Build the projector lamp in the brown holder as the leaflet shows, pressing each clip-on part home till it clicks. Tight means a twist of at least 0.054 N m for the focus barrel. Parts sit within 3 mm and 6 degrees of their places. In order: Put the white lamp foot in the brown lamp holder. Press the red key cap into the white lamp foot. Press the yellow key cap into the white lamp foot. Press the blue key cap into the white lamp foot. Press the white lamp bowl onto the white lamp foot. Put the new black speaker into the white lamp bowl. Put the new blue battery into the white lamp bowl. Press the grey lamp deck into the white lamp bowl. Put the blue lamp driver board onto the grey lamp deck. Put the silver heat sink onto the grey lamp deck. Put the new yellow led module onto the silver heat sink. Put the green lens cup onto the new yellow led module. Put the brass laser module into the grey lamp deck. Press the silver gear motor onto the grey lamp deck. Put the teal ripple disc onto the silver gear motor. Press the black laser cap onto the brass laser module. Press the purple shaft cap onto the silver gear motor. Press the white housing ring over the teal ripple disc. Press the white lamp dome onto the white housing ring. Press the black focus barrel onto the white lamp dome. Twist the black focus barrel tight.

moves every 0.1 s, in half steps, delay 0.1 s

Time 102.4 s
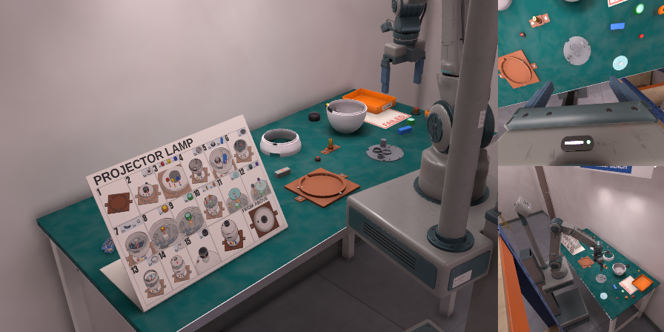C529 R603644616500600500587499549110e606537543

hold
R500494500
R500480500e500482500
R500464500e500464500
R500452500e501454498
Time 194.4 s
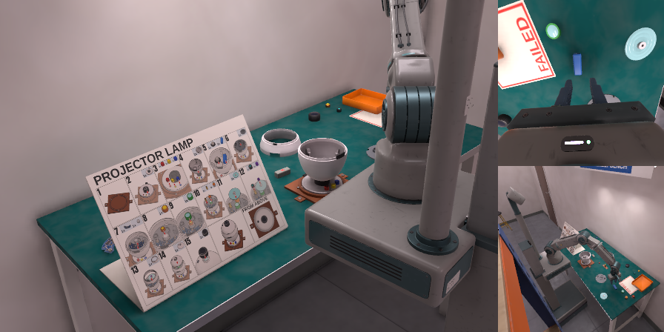C529 R618687653500600499550499413034e592578588

R509508514
hold
R500500500500500500500
hold
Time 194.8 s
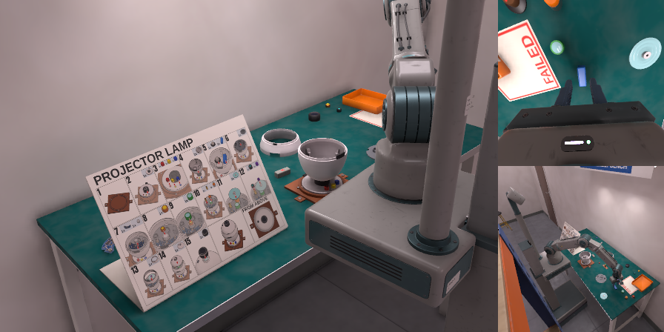C529 R620689655500600500547500412034e593580589

R500500500
R500502500
R501514499
R503528497500498500500
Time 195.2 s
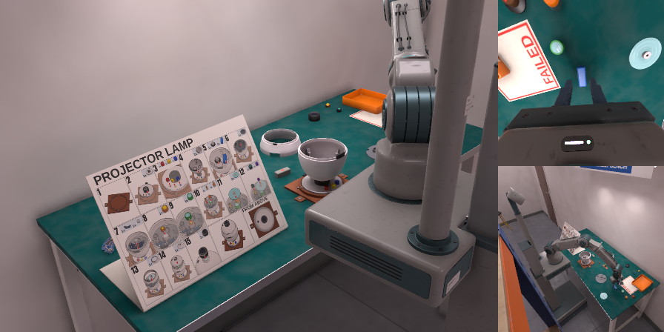C529 R621690655500600500548500412034e593581589

R503534497
R503530500
R501522499
R501514499
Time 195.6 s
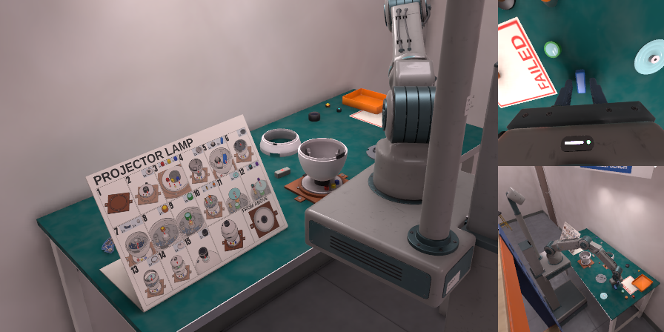C529 R621696655500600499548500412034e594585590

R500506500
hold
hold
R500500500500500500467
hold
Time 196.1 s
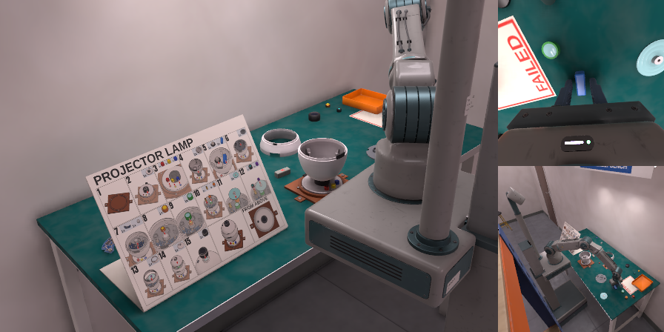C529 R621697655500600500548500412034e594585590

hold
R500500500
hold
hold
R497484497
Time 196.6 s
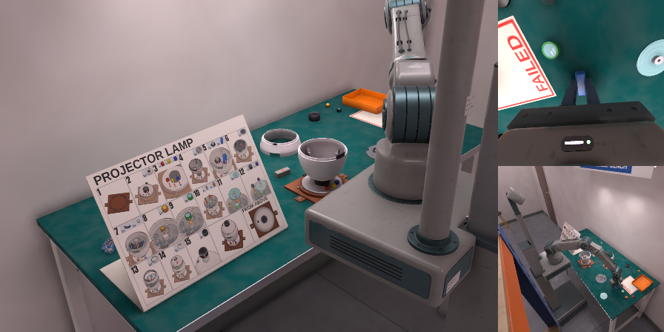C529 R621697655500600499548500412017e594585591

R493468493500496500500
R481452480500486500500e495446479
R464448462500476500500
R445442442500462500500
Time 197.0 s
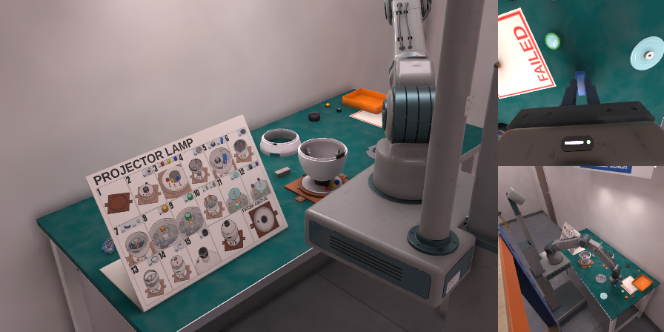C529 R617689651500600500556500417017e592575587

R427442425500450500500
R418444417499446501500
R417448413497444500500
R415452412497442500500
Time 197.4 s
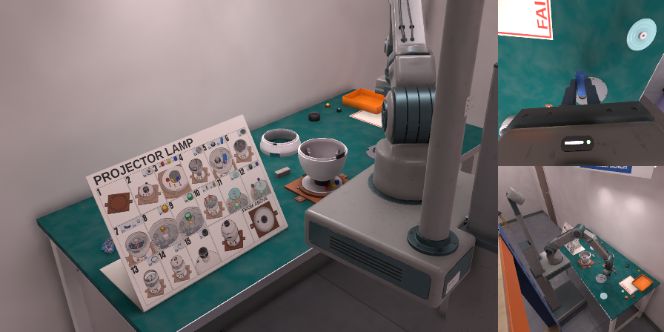C529 R601677634500600500583500444017e586555575

R415456412500442500500
R414458410499442501500
R414460410499440501500
R414462410499440501500
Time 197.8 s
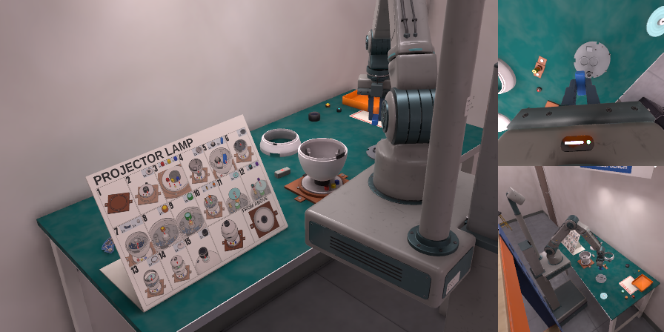C529 R583668616500600500599500484017e580541561

R415464409500440500500
R414466408499442499500
R412468409497442500500
R411472411499440501500
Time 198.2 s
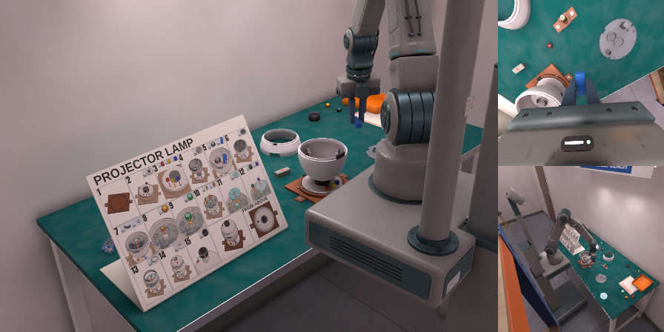C529 R565661596500600500596500527017e574531546

R413480412499440501500
R423492421499448501500
R439508436499458501500e487492485
R464532462500474500500e487508518
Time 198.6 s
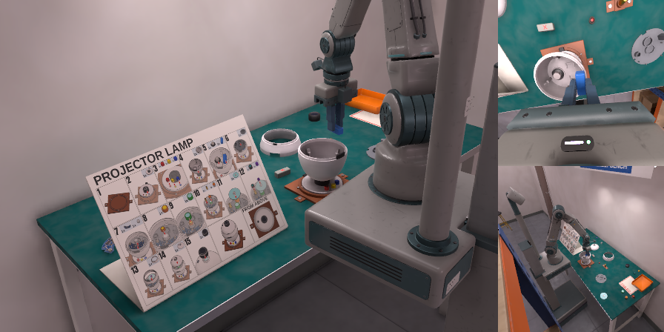C529 R549659580500600500579500561017e570527538

R484552482500488500500
R493562496
R500562500
R501550501
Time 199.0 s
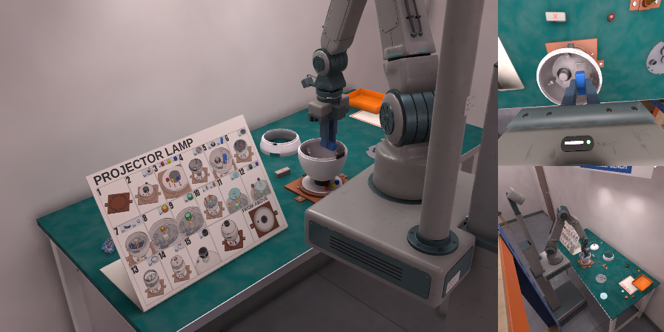C529 R546671578500600499576501565017e566532548

R500536500
R500518500
hold
hold
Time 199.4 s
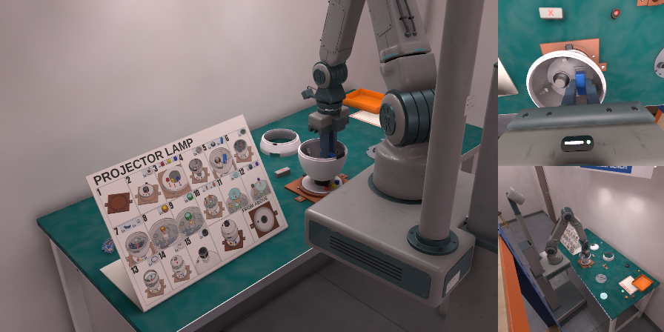C529 R546676578500600500576500565017e563535552

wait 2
R499506501
R499512501501498499500
R499512501
R500508500
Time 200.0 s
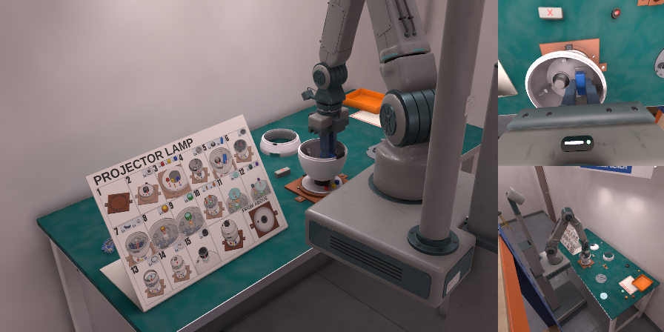C529 R546677578500600500575500566017e562536553

R501508499
R500510500
R500510500
R500508500
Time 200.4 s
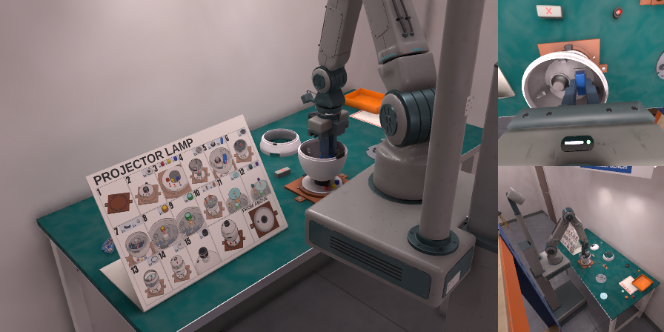C529 R546680578500600500575500566017e561537555

hold
R500504500
hold
hold
R500504500500500500510
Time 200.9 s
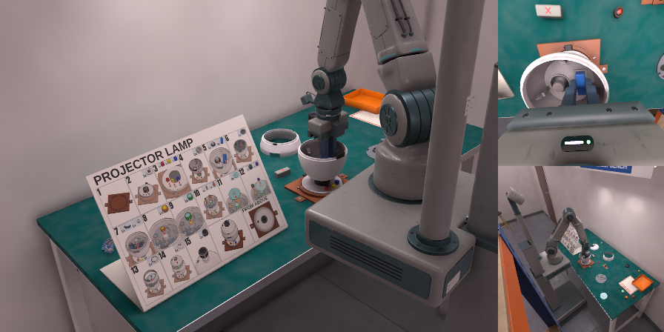C529 R546680578501600500575500566017e560538555

R500504500500500500505
hold
hold
R501490501
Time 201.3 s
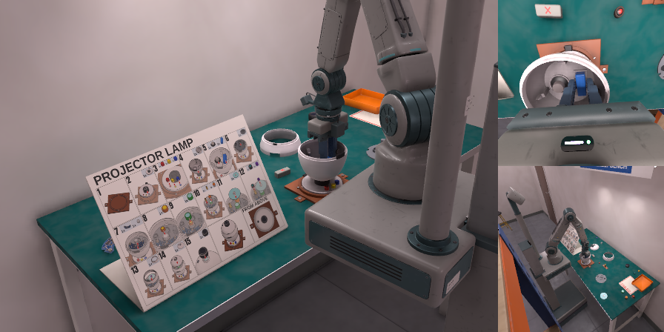C529 R546680578500600500575500566022e560538555

R500474500
R500454500
R501436499
R501428501
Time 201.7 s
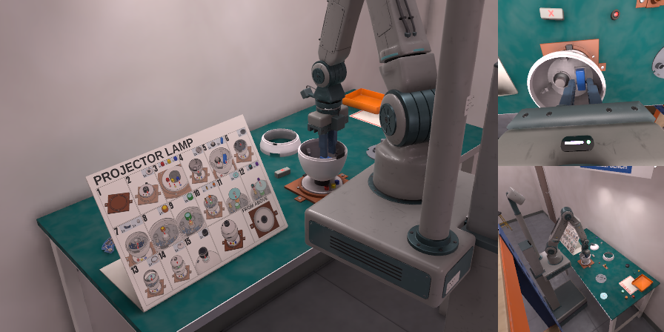C529 R546671578501600500575500566022e565532548

R504430504
R522444520499496501500
R553468543499490501500
R578492566500484500518
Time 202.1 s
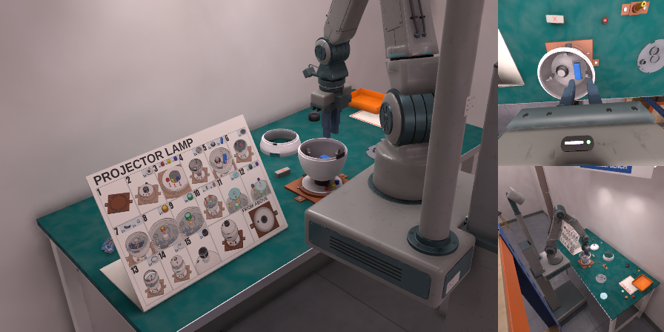C529 R552660582500600500573500568022e572527540

R590512577500482500500
R594528578500482500500
R594544575500482500500
R590556574500484500500
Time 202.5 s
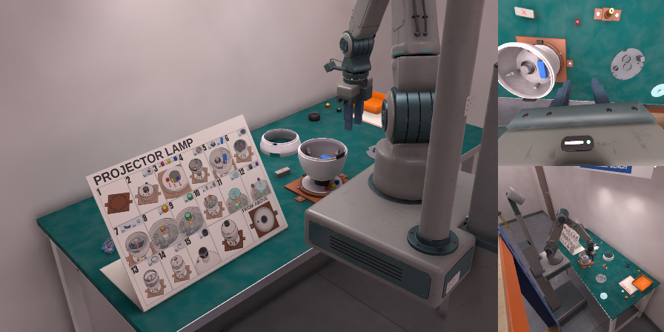C529 R573667600500600500562501578040e582533551

R587562571501484499500
R582562567501484499500
R576562562501486499500
R565558554501488499500
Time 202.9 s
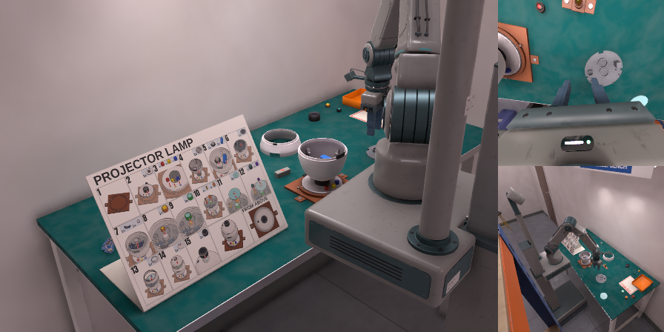C529 R588678612500600499554500584040e593546565

R552550544500490500500
R538540532500492500500
R526528521
R515516513501498499500
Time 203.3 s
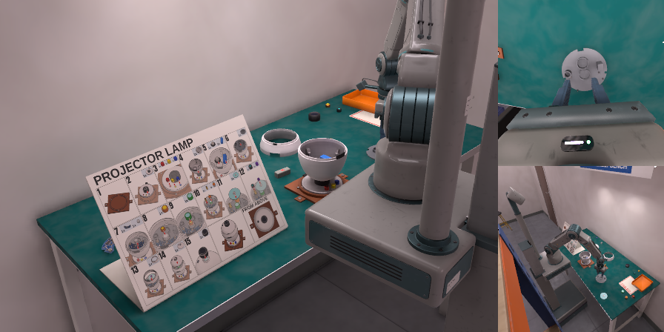C529 R597687620500600499549501587040e600555572

hold
R500502500
hold
hold
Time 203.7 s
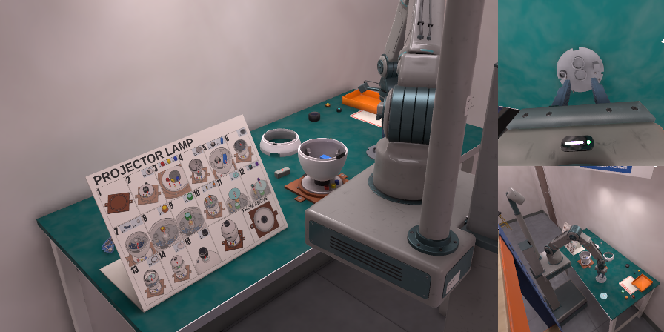C529 R598688620501600499549500587040e600556573

R499510499
R499522499503498500500
R497530500
R500528500500500500500
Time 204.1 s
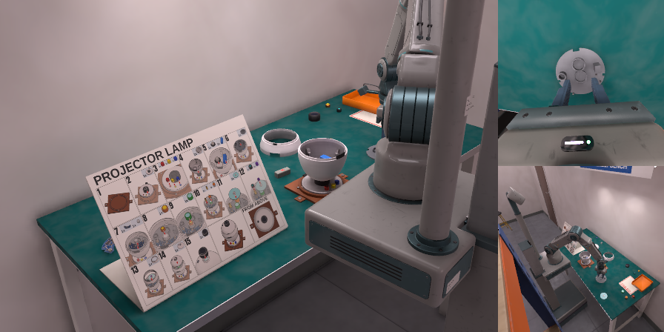C529 R597692620501600501548499588040e600558575

R500528500
R500526500
R499522499
R500514500
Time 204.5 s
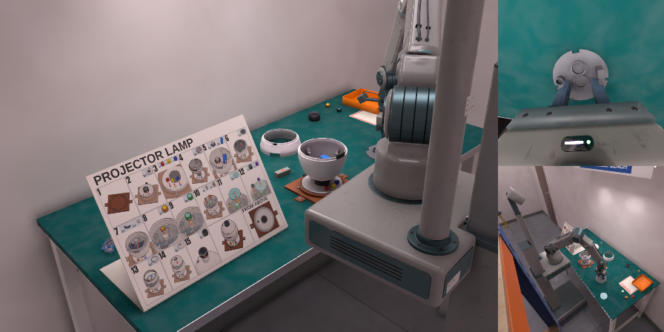C529 R597697620501600500548500588040e600562578

hold
hold
R500500500500500500460
hold
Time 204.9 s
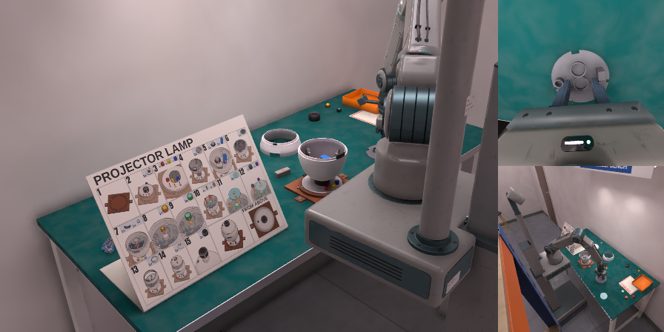C529 R597698620501600500548500588029e600562578

hold
hold
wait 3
R497482497
R494462495
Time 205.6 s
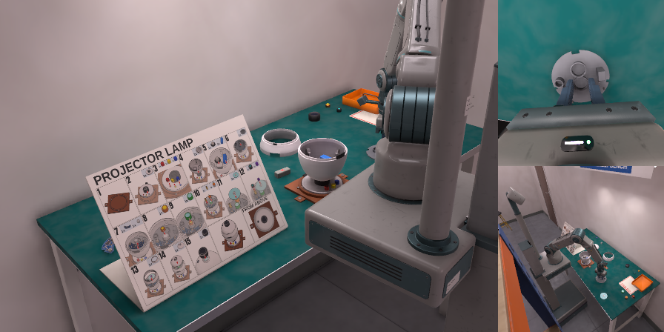C529 R597696620501600500548500588029e599561577

R479442484500504500500e493452466
R463428469500508500500
R444416452500512500500
R429410441500516500500
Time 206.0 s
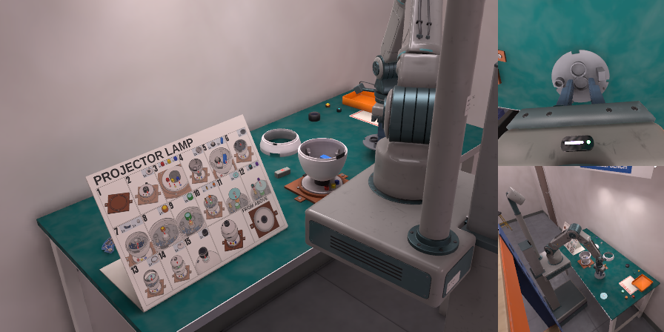C529 R590682614501600501553499585029e595549568

R421410433500518500500
R418414430499518501500
R414422425499518501500
R413432423499518501500
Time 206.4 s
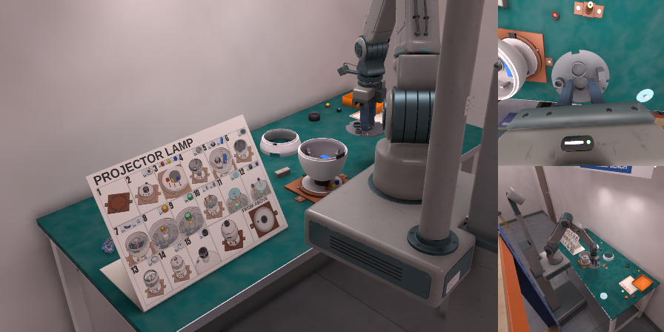C529 R573664599501600501564499577029e583533551

R406454419497520500500
R401476415497522500500
R401492415500522500500
R409500422500520500500
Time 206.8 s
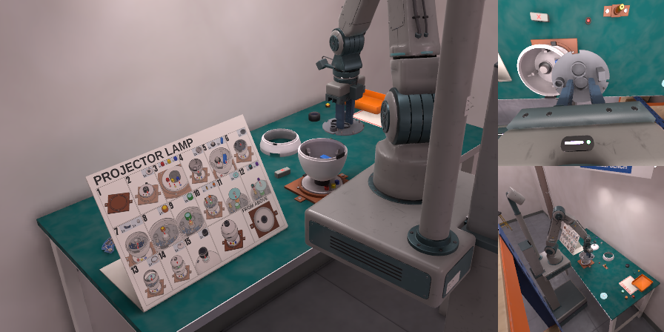C529 R553658582501600501575499566029e573526537

R431514439499516501500
R456526462499510501500
R481532482
R493530493500502500500
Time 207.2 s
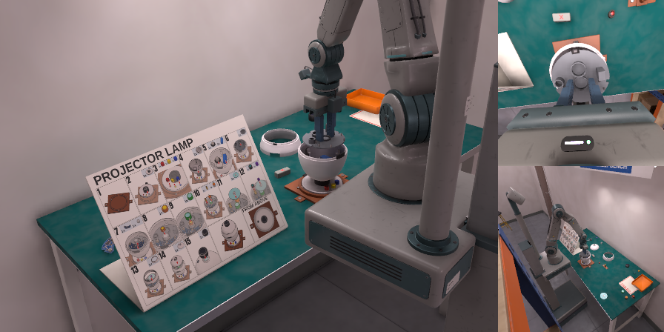C529 R543662573501600500580499560029e566527537

R499518499
hold
hold
R500500500
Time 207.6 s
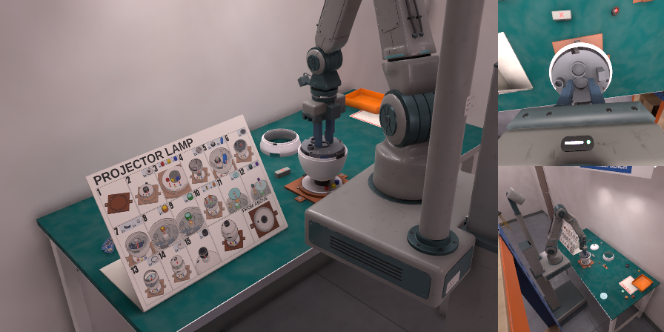C529 R543665573501600500580499560029e565528539

hold
R500502500
R501506501499500501500
R501516501
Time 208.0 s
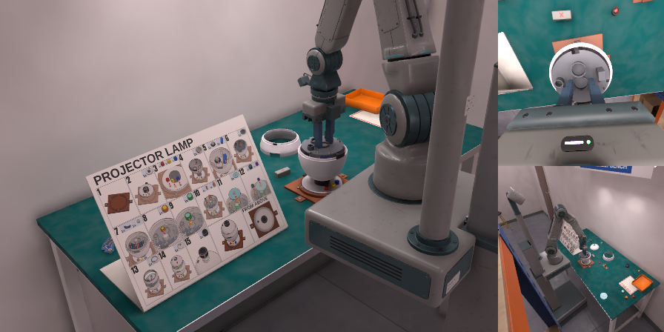C529 R543665573500600500580500560029e565528540

R500524500
R499526499
R500526500
R501522501
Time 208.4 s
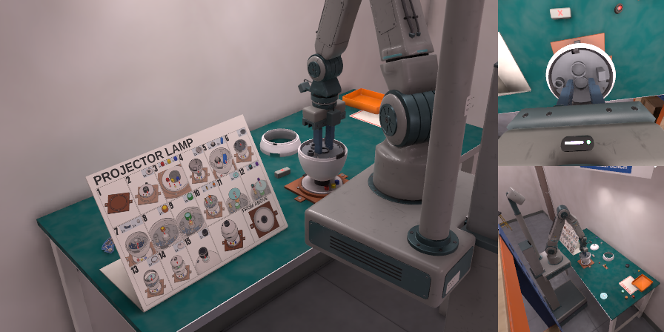C529 R543671573500600500580500560029e562531545

R500516500
R500512500
R500512500
R500512500
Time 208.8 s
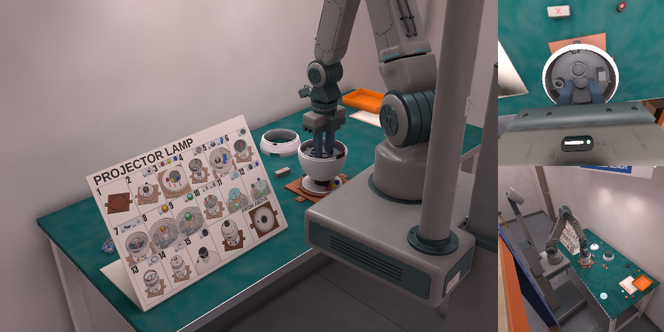C529 R543674573500600500580500560029e561533548

R500510500
R500512500
R500518500
R500522500
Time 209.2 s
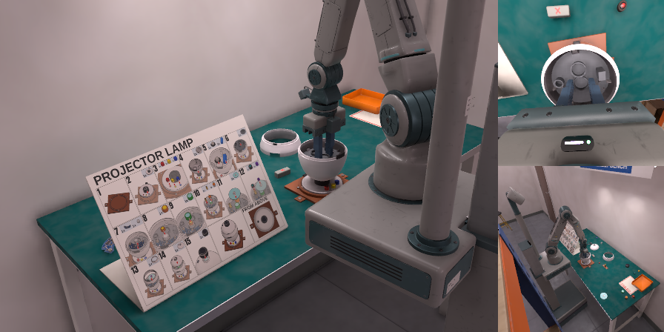C529 R543674573500600500580500560029e560533549

R500524500
hold
R501522501
hold
hold
